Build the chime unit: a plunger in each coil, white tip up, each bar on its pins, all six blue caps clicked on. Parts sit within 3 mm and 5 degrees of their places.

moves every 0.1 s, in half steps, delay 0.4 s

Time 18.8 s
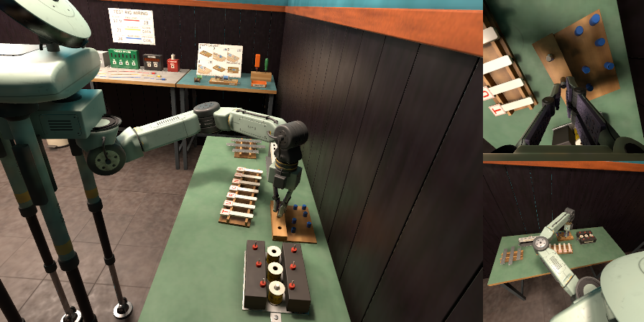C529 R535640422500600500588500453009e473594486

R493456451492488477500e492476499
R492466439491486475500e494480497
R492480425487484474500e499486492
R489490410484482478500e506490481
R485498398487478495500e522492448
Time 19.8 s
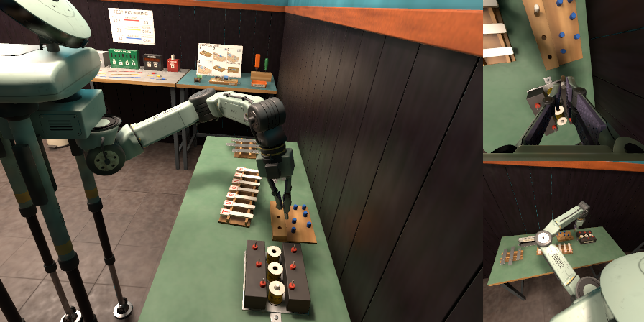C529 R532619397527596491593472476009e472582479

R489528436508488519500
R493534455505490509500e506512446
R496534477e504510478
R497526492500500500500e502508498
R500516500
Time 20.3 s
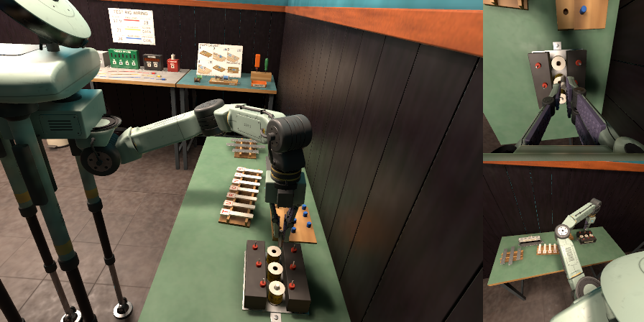C529 R528621373505600498600495492009e480582449

hold
hold
hold
hold
R500506500
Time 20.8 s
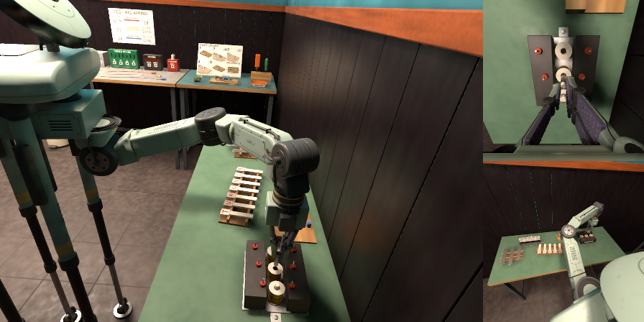C529 R527629366500600501600500496009e481585442

R498512500500498498500
R500516500
R500516500
R500522500
R500528500
R500532500
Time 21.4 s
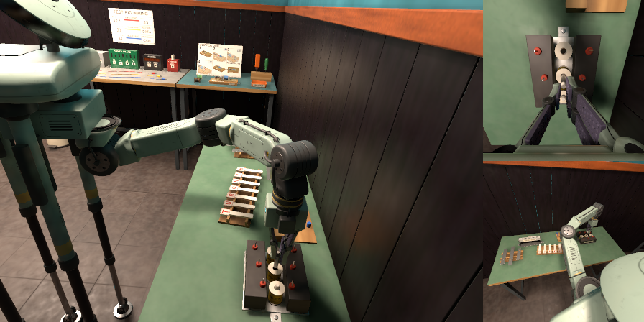C529 R527630367501600501600499497009e481586443

R500534500
R500528500
R500522500
R500514500
R500506500
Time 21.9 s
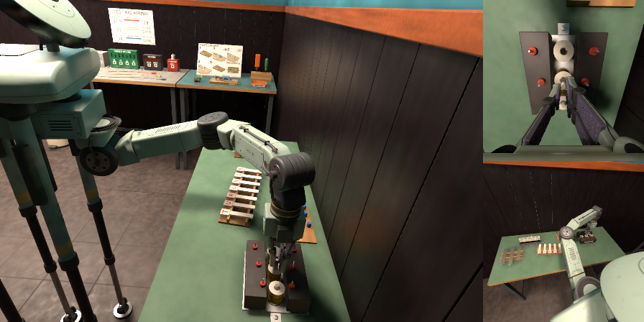C529 R527637367501600501600499497009e482589444

hold
R500500500
hold
hold
R500500500500500500508
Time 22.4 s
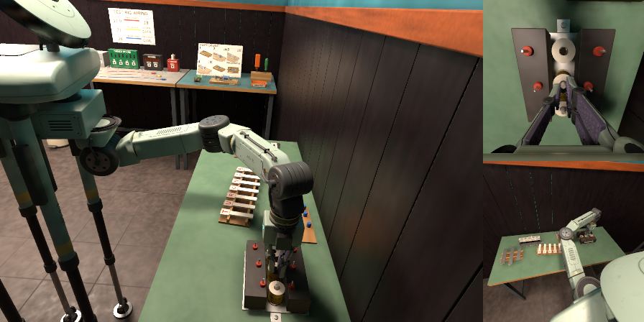C529 R527641367501600501600499497009e483592445

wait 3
R500490500e496488502
R500474500
R501458506498502498500
R502446514497506494500
R505446529493506487500
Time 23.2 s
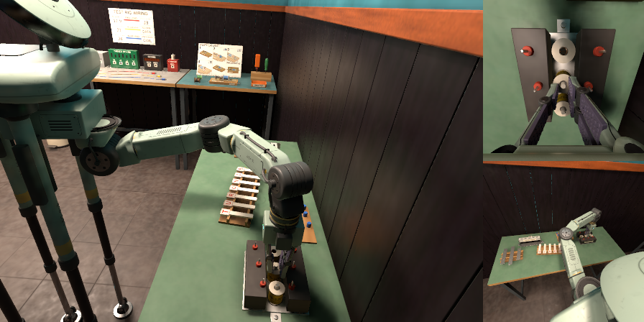C529 R527641366501600501600499497017e483592445

R507454543490508481500e486472571
R510470557489508475503e480478596
R513480568487510468500e474486610
R512490576489510467503e468496615
R513494584494512465500e462502615
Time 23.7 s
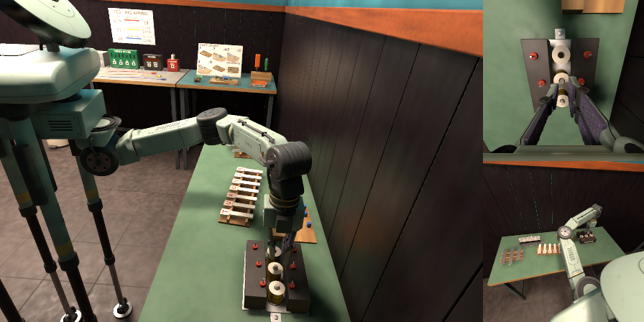C529 R527631369506600498600494494017e481586449

R514498594499514472500e457504604
R515500602508514485500e459504586
R515500604514514501500e467504561
R512500596518514518500e483502530
R511504590519512530500e493500509
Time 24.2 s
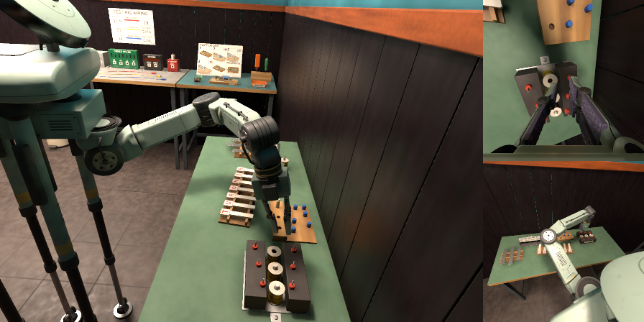C529 R530626388533594487593465487020e474583477

R508504579516510534500e503498494
R508506577512510536500
R508508577510510535500
R506518571507510527500
R506530557504508517500
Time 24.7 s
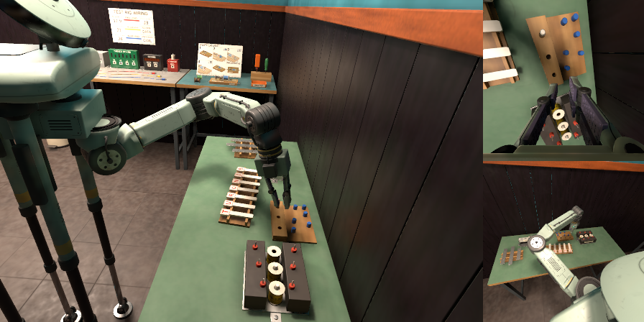C529 R533626413528596494591472471020e467584491

R504534537501504508500e497512512
R502530516e497510510
R500520504e500504504
Re502504500
hold
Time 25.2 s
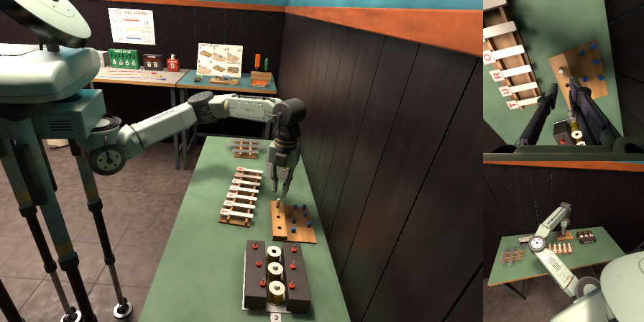C529 R535630432501600499592498461020e468588491

hold
R500512498
R502524498
R502532500
R500530500
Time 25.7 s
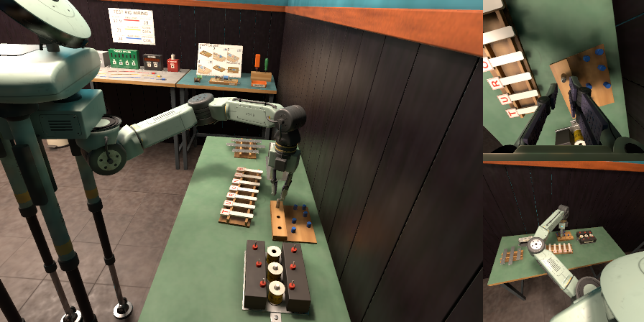C529 R535634435500600500592500461020e468590492

R498520500
R500510500
hold
hold
R500500500502500500488
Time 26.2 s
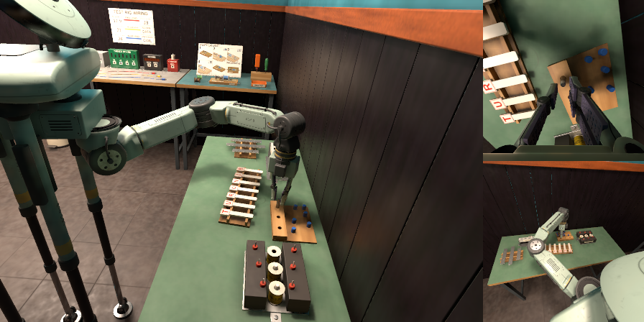C529 R535640434500600500592500461020e468593493

hold
R500500500500500500500
hold
hold
R500500498500500500497
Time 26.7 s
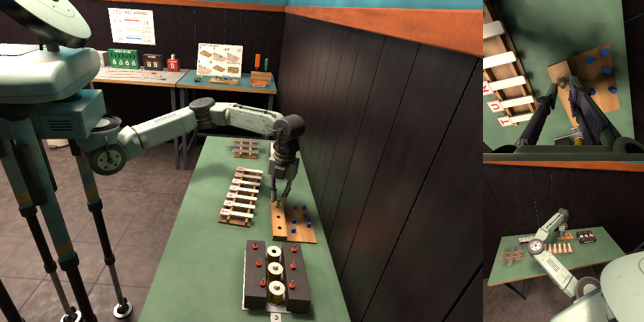C529 R535641434500600500592500461020e468593493

hold
hold
hold
hold
R500482500
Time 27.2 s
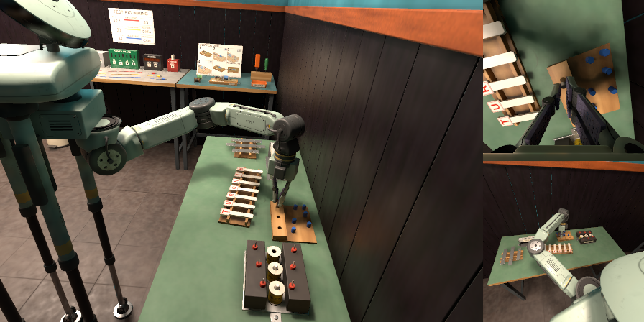C529 R535641434500600500592500461009e468593493

R498464500e496476496
R498442496500498496500e495466493
R499432492499494492500e493462493
R498432480497492488500
R497442468498490482500
R495456453496490477500
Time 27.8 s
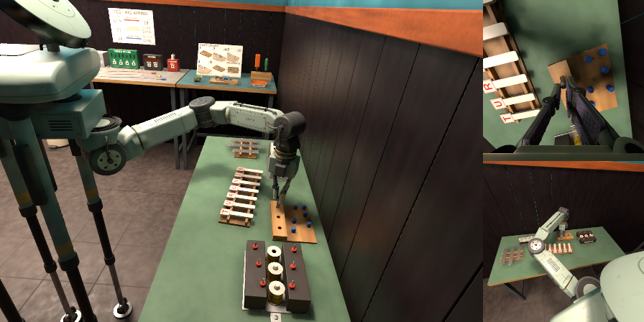C529 R535638434500600500592500461008e468591493

R492468441493490475500e490478501
R490480426491488475500e497482494
R489488414488484479500e506486483
R486496402488482495500e523490456
R483500396491482509500e536492429
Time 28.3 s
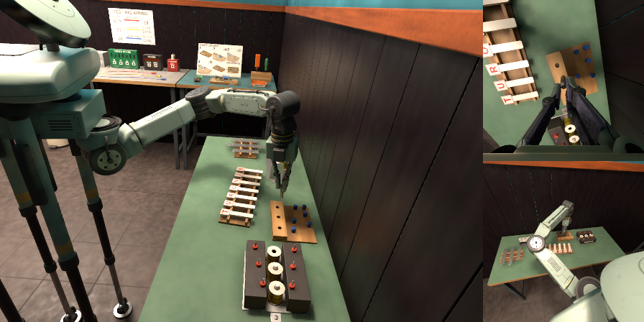C529 R535622428513599499594487468008e466583491

R481502395498482522500e544494404
R482504404503484530500e546500390
R485510414505486531500e538502391
R486518424507488525500
R488526442506492517500
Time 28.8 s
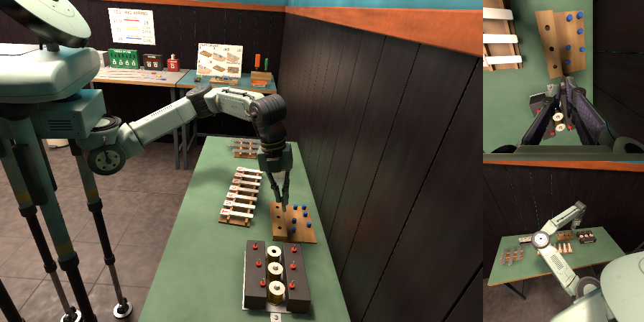C529 R532619405524597494595475483008e469579483

R492534459503494508500
R498534480
R499526494
R500516500
hold
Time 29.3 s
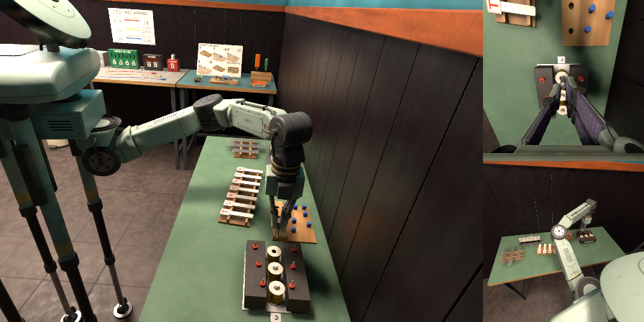C529 R528623383502600500600498494008e479581457

hold
hold
hold
R500504502
R498510502498500498500
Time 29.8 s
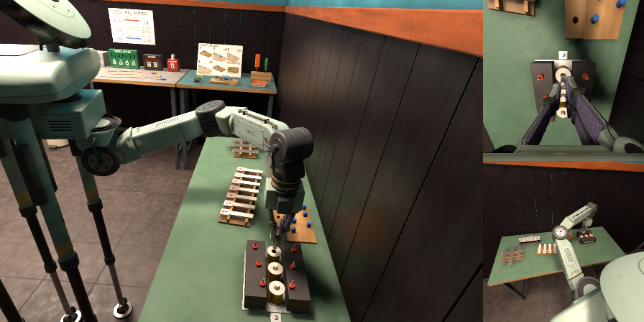C529 R528629380501600500600499496008e480584455

R500516502
R500518500e499502508
R500524498
R500528498
R500532500
R500532500
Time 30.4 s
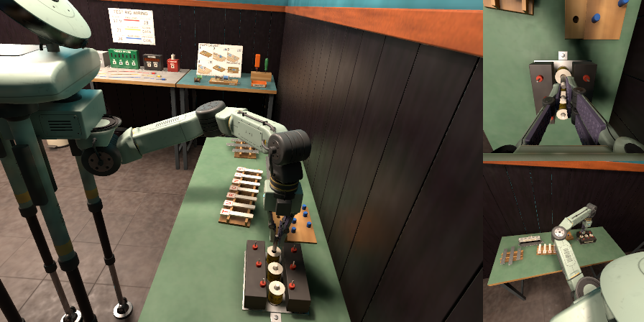C529 R527631381502600499600498496008e480585457

R500528500
R500522500
R500514502
R500506500
R500502500
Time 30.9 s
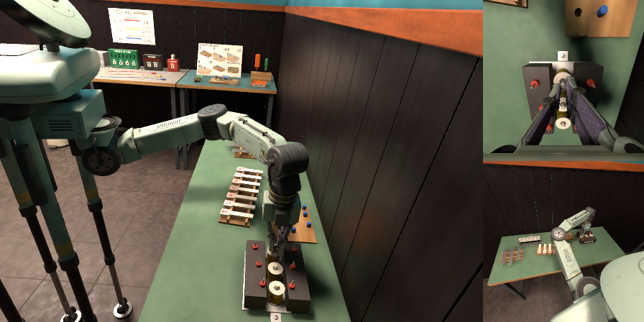C529 R527639380502600499600498496008e481588458

hold
hold
R500500500500500500509
hold
hold
hold
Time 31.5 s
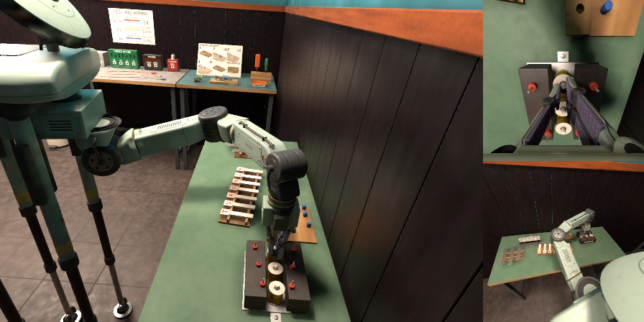C529 R527641380502600499600498496008e481590459

R500498500
R500484500e496484498
R500464504500498498500
R498442516497492490500
R498434534494488483503
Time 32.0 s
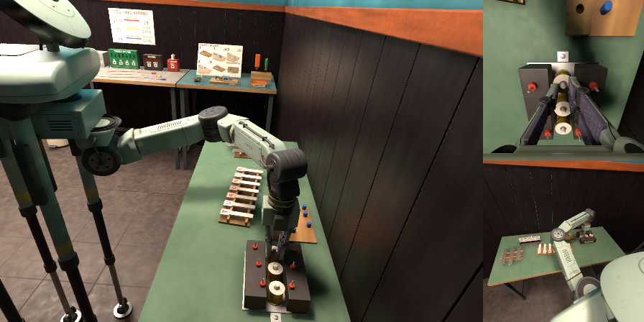C529 R527641380502600499600498496017e481590459

R498444554490484477500
R497462568487484470504e467498603
R494482572486484466500e462514611
R496492572486484466503e455512606
R496496572485482468500e445506601
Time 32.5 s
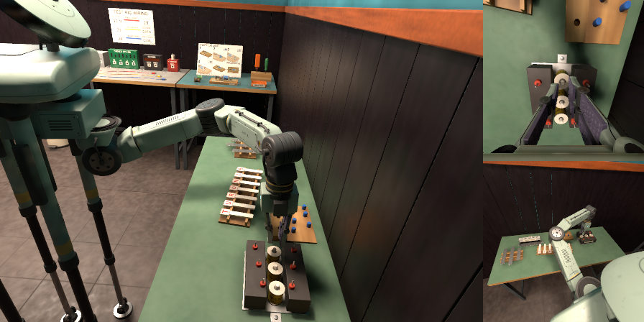C529 R527631384508600497600492501018e478584463

R494498572487482470504e442506592
R493500584489478471500e434510592
R492498594489476473505e428514587
R491500606492472483500e427514579
R490500610493470493505e431512565
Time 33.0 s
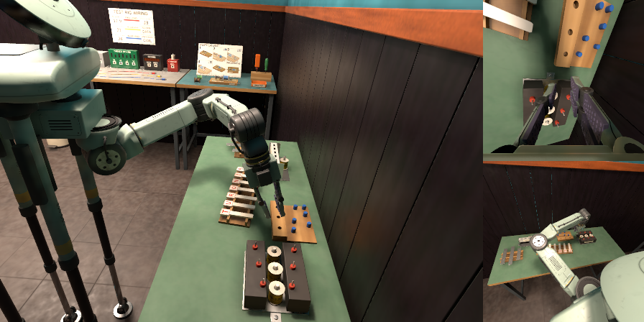C529 R526625402538592489592465518025e467584490

R490502616494466499500e430508557
R489502618496466502503e430508551
R490500616496466502500e433508543
R488500615496466502500e433512541
R488500613494466501500e434510535
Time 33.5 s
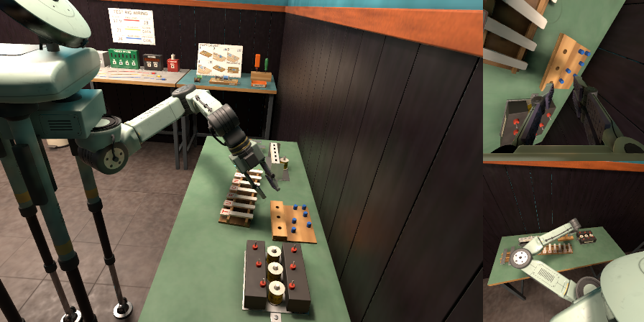C529 R523625427557582492576450542036e448587512

R490500614494464499500e434508531
R489500618494464499500e433508527
R488500615496464500500e437510523
R488500615496466498500e440512520
R488500611496466498500e444508516
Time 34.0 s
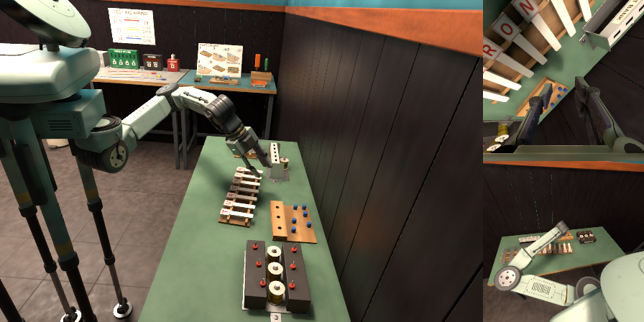C529 R520625457557582506560454565039e430590524

R488500615494466499500e448514515
R488500615490468501500e450516513
R488502615482472502500e453522511
R488502611475476503500e459526510
R489502605470480503500e467534509
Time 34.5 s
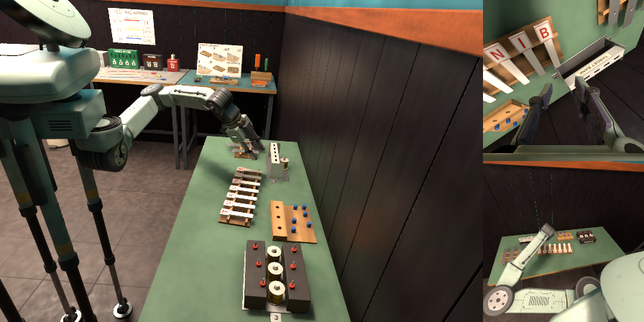C529 R517625488555582519535457583039e413593530

R489504603466484500500e469544509
R490518595466486498500e475552507
R490532589468486497500e477554506
R495550564476488495500e481550504
R498558542484490496500e482546502
